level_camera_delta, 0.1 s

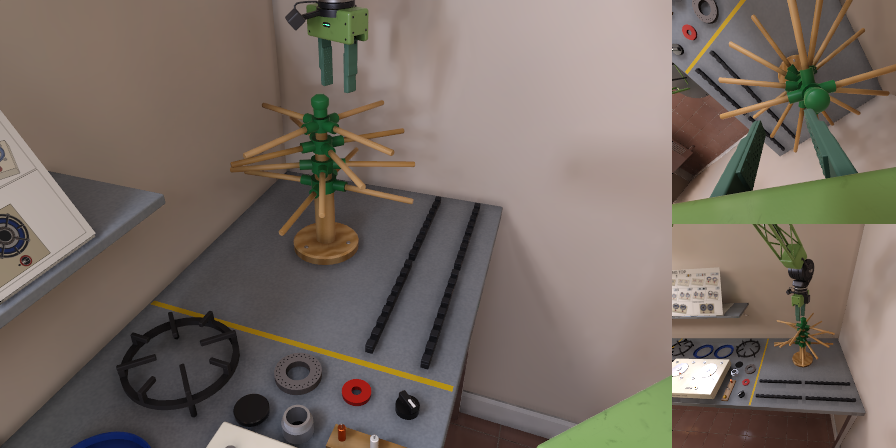R -3 303 940, 0 100 -1, -68 0 74, 51. Base. Camera 688, -1 54 84, 100 3 0

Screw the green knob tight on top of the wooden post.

R489498510501464499500
